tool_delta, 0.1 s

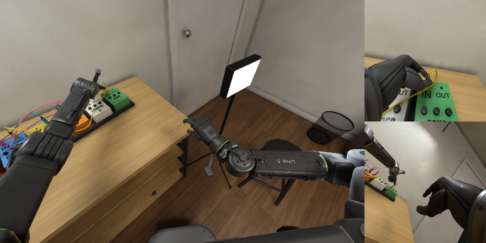R 18 393 319, -54 56 63, -37 -83 43, 15, tips 13 20 104, 13 59 106, 5 37 62, -8 34 56, -18 33 50. L -418 450 625, 25 70 67, 93 1 -35, 0, tips 15 -32 104, 15 -46 105, 5 -38 53, -9 -36 47, -18 -35 43. Base. Head -6 49. Camera 556, 0 75 66, 100 0 0

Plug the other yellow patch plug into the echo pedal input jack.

R499500502500500500499t500500500i500500500m500500500r500500500l500500500 L495501505499498499500t499489496i501513494m500500500r500500500l501501501 B500500500 E499500
